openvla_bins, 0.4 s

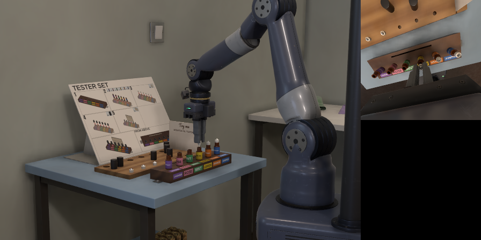R 62 61 1688, 0 99 16, 63 -12 76, 12. Base. Camera 1240, 0 -99 -16

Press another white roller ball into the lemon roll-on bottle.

128 136 129 128 128 128 0 128 128 128
